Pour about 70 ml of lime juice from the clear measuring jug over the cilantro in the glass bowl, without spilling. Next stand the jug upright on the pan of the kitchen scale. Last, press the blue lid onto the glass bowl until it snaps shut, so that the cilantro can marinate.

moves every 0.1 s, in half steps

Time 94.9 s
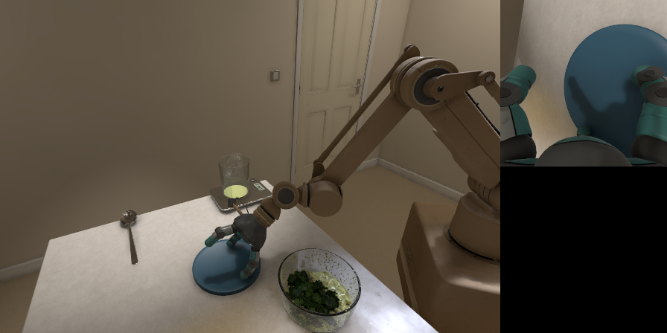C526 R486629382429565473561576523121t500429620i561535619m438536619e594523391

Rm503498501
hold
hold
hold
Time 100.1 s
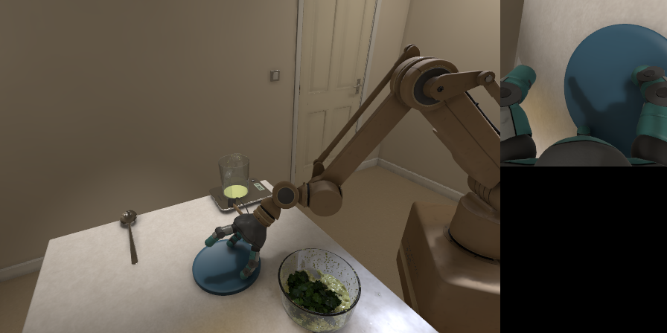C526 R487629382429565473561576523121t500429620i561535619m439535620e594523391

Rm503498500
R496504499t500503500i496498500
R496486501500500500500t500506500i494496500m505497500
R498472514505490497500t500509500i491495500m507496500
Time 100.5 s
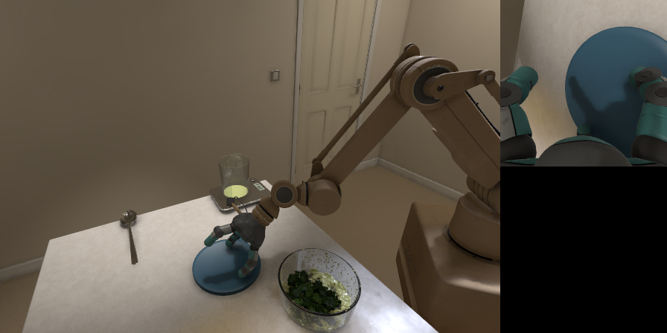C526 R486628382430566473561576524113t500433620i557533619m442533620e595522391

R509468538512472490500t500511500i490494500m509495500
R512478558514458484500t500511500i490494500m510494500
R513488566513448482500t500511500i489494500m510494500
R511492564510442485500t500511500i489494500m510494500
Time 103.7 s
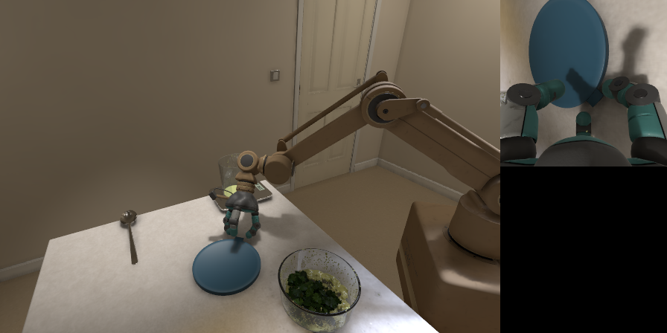C526 R491634408480575437523566572051t500464619i531518619m469518620e587539411

R500524500t500501499i499499499m502499499
R500522500t500504499i494497498m506497498
Rt500498502i502501502m497502502
Rt500500501i499500500m501499500
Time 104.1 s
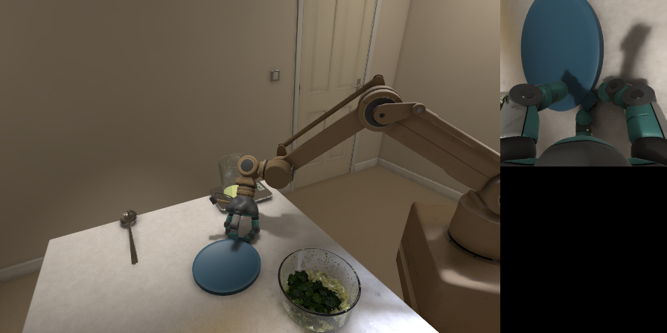C526 R491637408480575438523566572043t500467619i527516618m473515618e585541412

Rt500498501i504502502m496503502
R500502500i504503502m495503502
Ri505503502m494503502
Ri506503503m494504503
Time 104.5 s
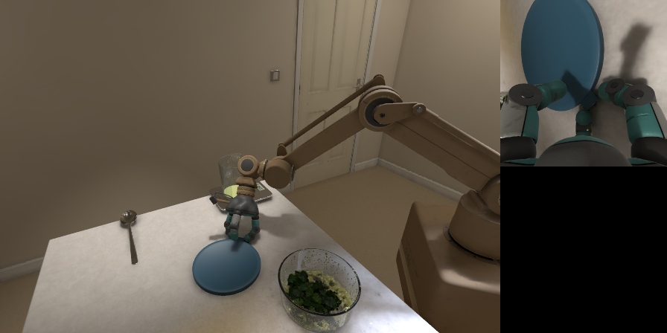C526 R491637408480576438523566572044t500466619i527516618m473516618e585541412

Ri506504503m493504503
Rt500501500i503502502m496502502
R500502500t500505500i499499501m501499501
R500500500i497499501m502499501
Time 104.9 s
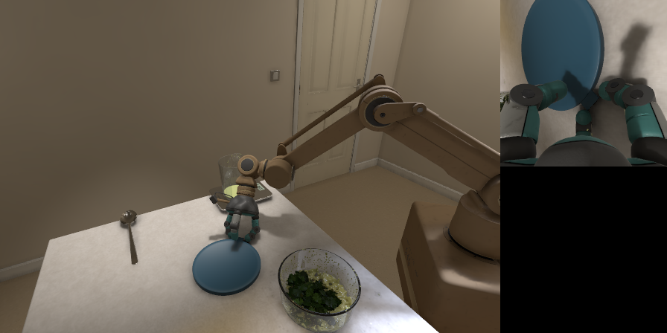C526 R491637408480576438523565572043t500468620i528516619m473516619e586541412

R500498500t500505500i497498501m503498501
Rt500505500i496498500m504498500
Rt500505500i496497500m504498500
Rt500505500i495497500m505497500
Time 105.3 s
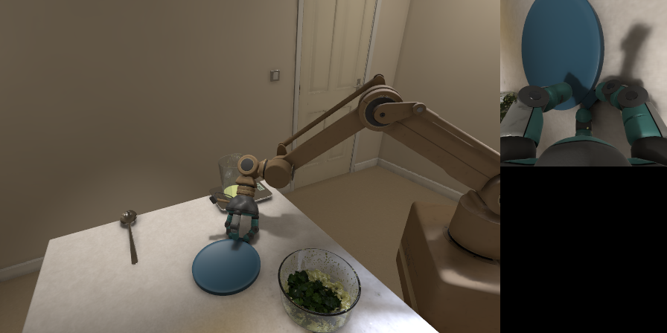C526 R491637408480576438523565572034t500473620i524514620m476514620e586541412

Rt500505500
Rt500505500
Rt500505500i500500499m500500499
Rt500505500
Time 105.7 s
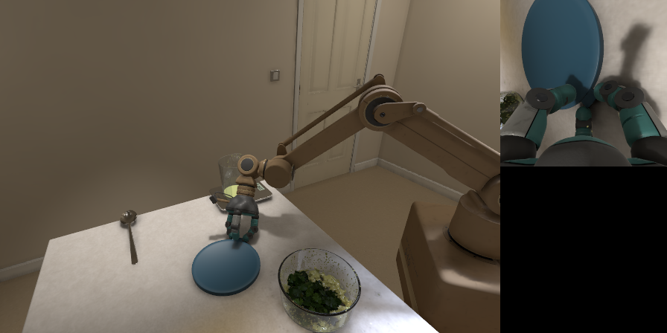C526 R491637408480576438523565572028t500479620i523513620m477513620e586541412

Rt500505500
Rt500505500
Rt500506500
Rt500506500
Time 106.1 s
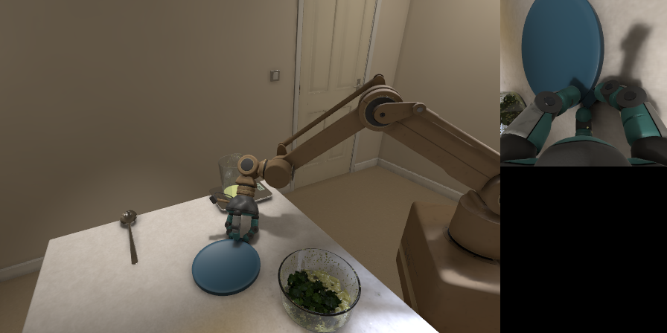C526 R491637408480576438523565572025t500485620i523513620m477513620e586541412

Rt500506499
Rt500506498
Rt500505498
hold
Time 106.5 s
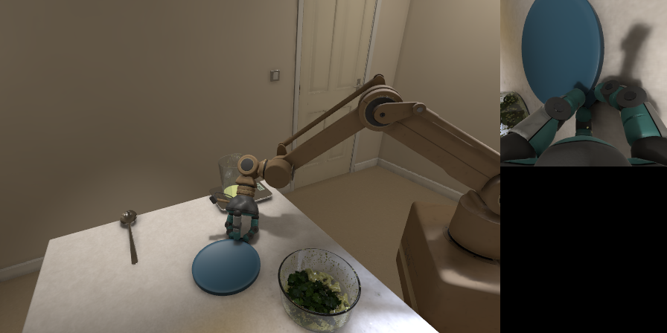C526 R491637408480576438523566572021t500491619i523513620m477513620e586541412

Rt500500499i497498499m503498499
Rt500504497i491495495m509495495
Rt500509493i485491490m515491490
Rt500512491i482490486m518490486
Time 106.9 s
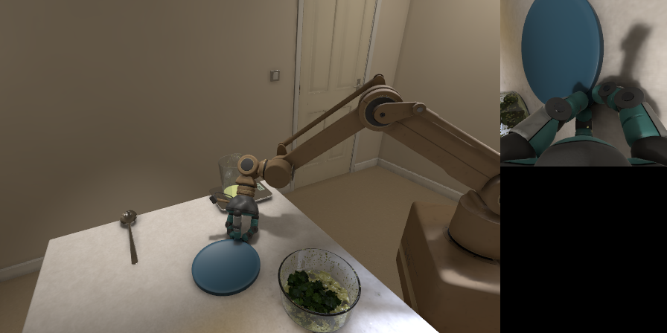C526 R491636408480576438523565572012t500497615i519511618m480511618e586541412

Rt500508494i485492489m515492489
Ri485491488m515492488
hold
Rm515491488
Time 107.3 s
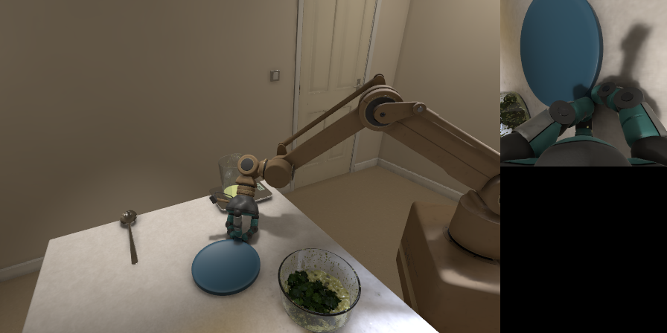C526 R491636408480576438523565572011t500503610i519511618m480511618e586541412

Ri485491487
hold
hold
hold
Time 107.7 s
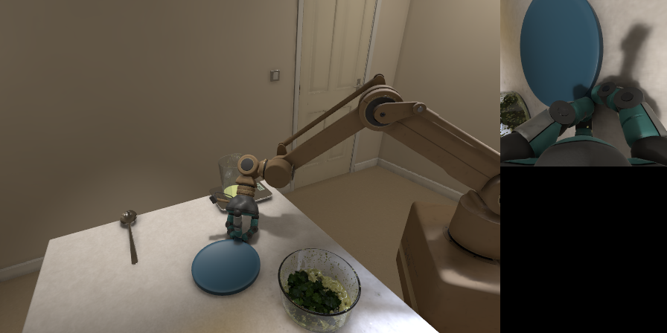C526 R491636408480576438523565572011t500503610i519511618m480511618e586541412

hold
hold
hold
hold
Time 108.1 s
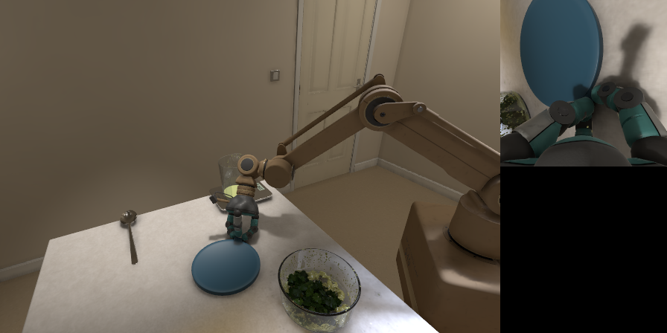C526 R491636408480576438523565572011t500503610i519511618m480511618e586541412

R500480498
R500460498
R502450500
R500454500
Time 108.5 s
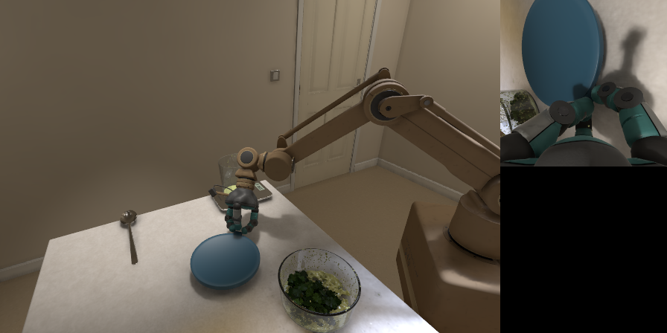C526 R491629408480576438523565572011t500503610i519511618m480511618e588537411

R500474500
R500490500
hold
hold
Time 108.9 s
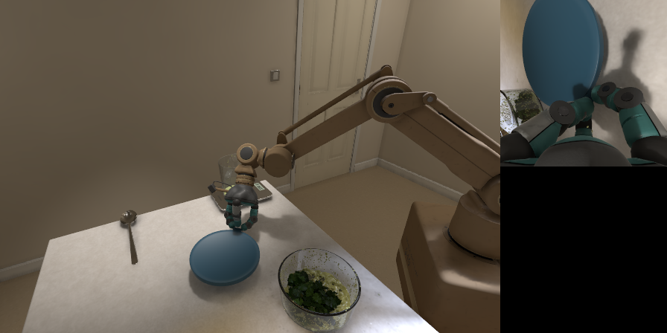C526 R491627408480576438523565572011t500503610i519511618m480511618e589535411

hold
hold
hold
hold
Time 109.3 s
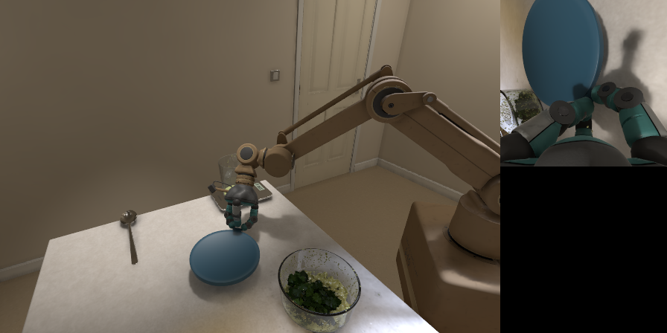C526 R491627408480576438523565572011t500503610i519511618m480511618e589535411

hold
hold
hold
hold
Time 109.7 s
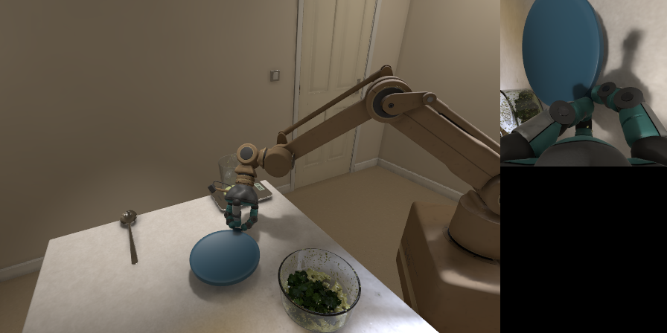C526 R491627408480576438523565572011t500503610i519511618m480511618e589535411

hold
hold
hold
hold
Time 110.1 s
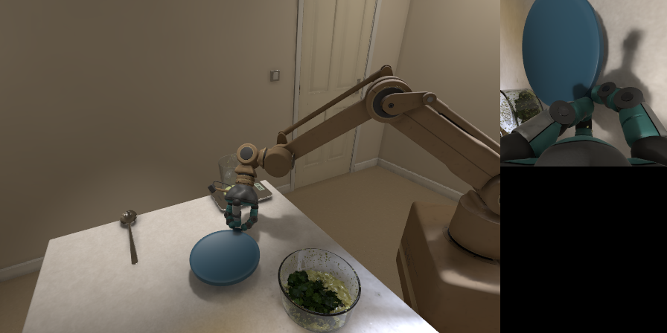C526 R491627408480576438523565572011t500503610i519511618m480511618e589535411

hold
hold
hold
hold
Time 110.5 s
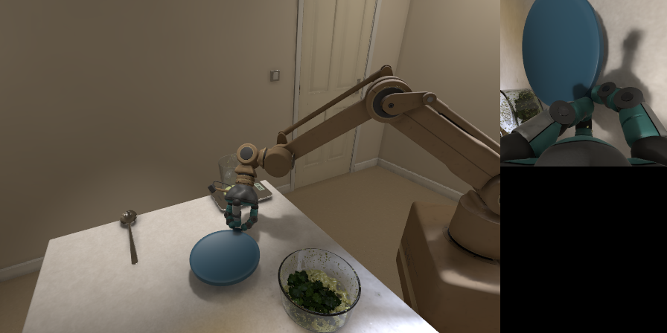C526 R491627408480576438523565572011t500503610i519511618m480511618e589535411

hold
hold
hold
hold
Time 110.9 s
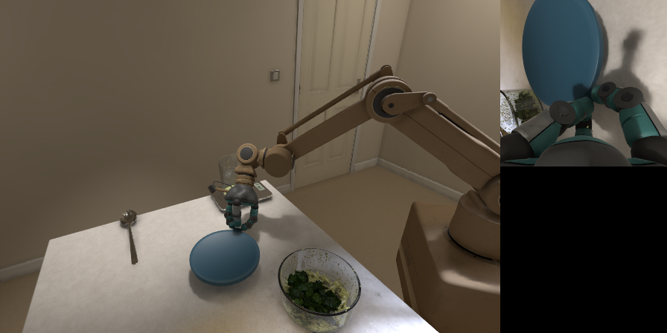C526 R491627408480576438523565572011t500503610i519511618m480511618e589535411

hold
hold
hold
hold
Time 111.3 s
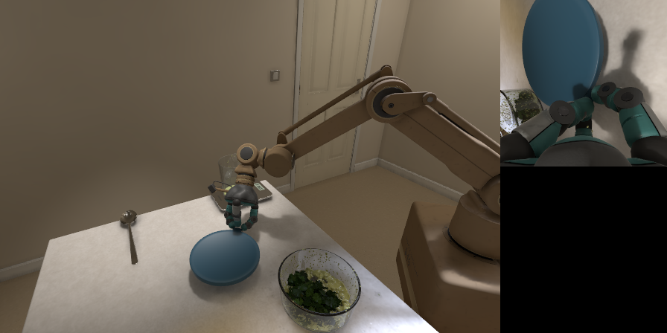C526 R491627408480576438523565572011t500503610i519511618m480511618e589535411

hold
hold
hold
hold
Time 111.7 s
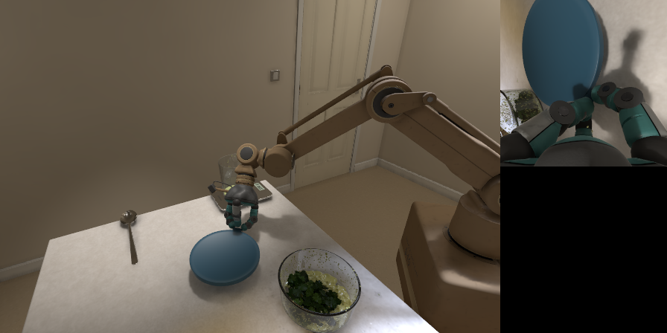C526 R491627408480576438523565572011t500503610i519511618m480511618e589535411

hold
hold
hold
hold
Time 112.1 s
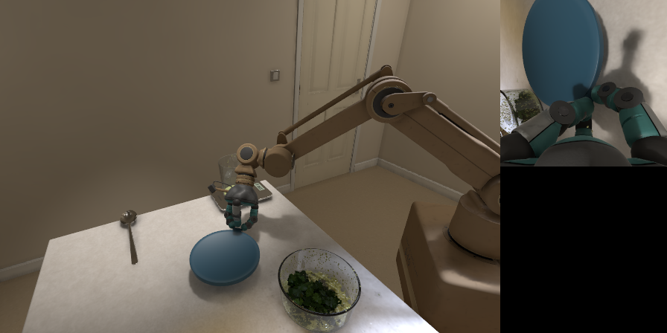C526 R491627408480576438523565572011t500503610i519511618m480511618e589535411

hold
hold
hold
hold
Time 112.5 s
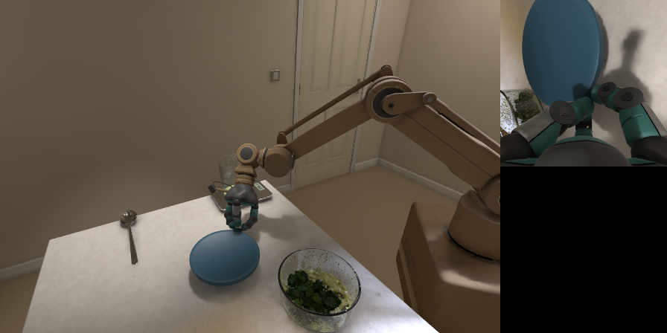C526 R491627408480576438523565572011t500503610i519511618m480511618e589535411

hold
hold
hold
hold
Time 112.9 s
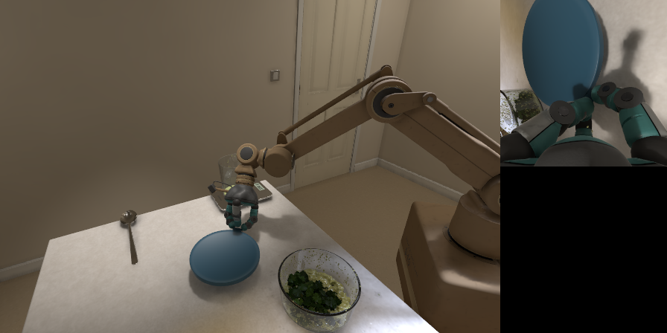C526 R491627408480576438523565572011t500503610i519511618m480511618e589535411

hold
hold
hold
hold
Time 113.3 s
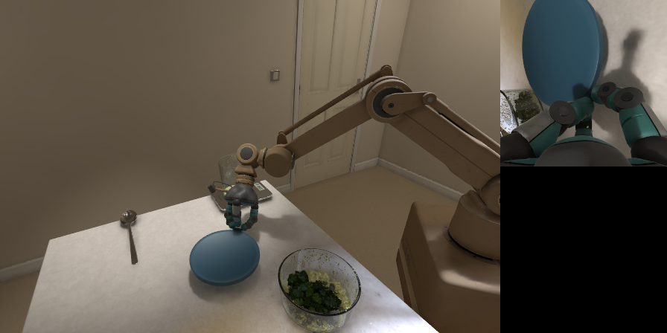C526 R491627408480576438523565572011t500503610i519511618m480511618e589535411

hold
hold
hold
hold
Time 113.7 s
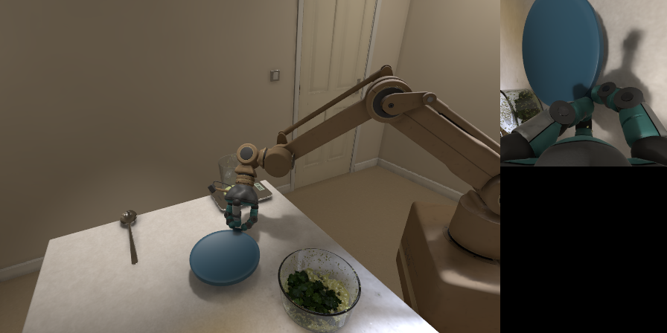C526 R491627408480576438523565572011t500503610i519511618m480511618e589535411

hold
hold
hold
hold
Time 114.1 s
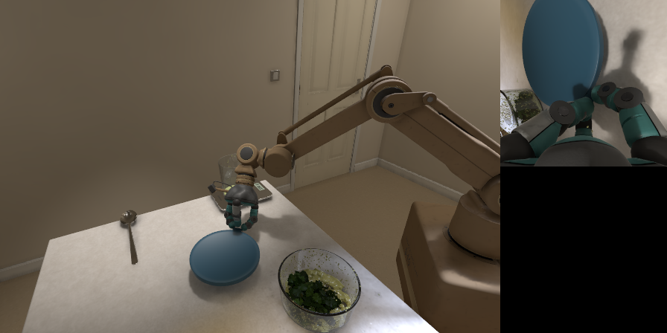C526 R491627408480576438523565572011t500503610i519511618m480511618e589535411

hold
hold
hold
hold
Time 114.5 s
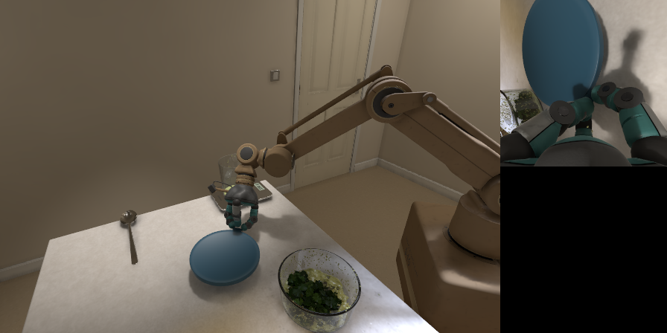C526 R491627408480576438523565572011t500503610i519511618m480511618e589535411

hold
hold
hold
hold
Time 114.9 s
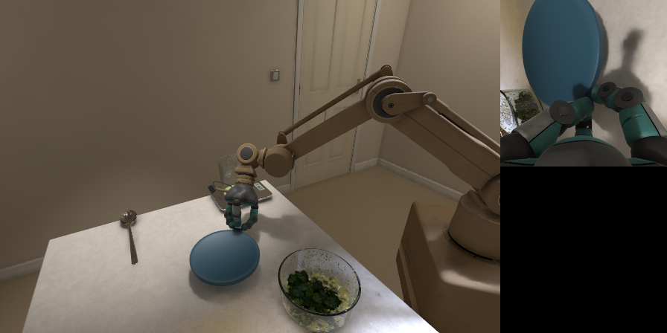C526 R491627408480576438523565572011t500503610i519511618m480511618e589535411

hold
hold
hold
hold
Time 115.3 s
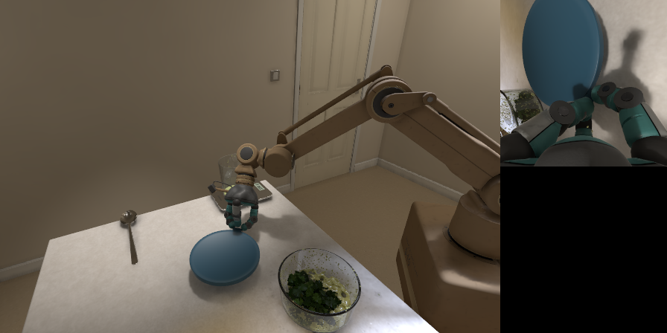C526 R491627408480576438523565572011t500503610i519511618m480511618e589535411

hold
hold
hold
hold
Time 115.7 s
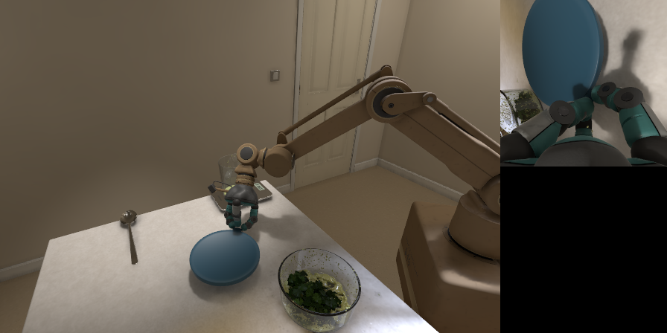C526 R491627408480576438523565572011t500503610i519511618m480511618e589535411

hold
R511478495
R522456489
R533434483
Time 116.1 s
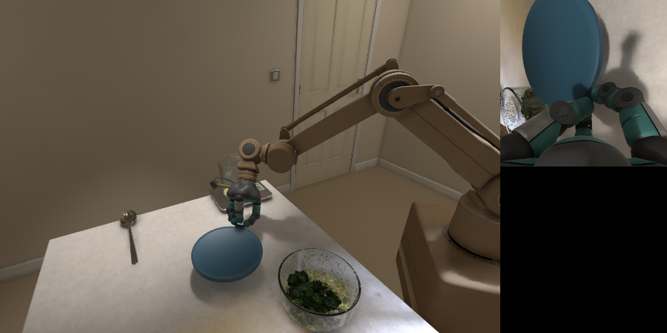C526 R494621406480576438523565572011t500503610i519511618m480511618e591531410

R542426478
R557434472
R572452464500498500500
R583478457
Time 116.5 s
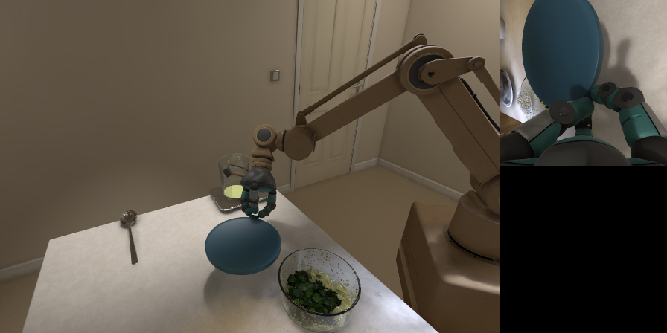C526 R507609400480576438522565573011t500503610i519511618m480511618e603518405

R589498456
R589506456500498500500
R589506454
R589508454
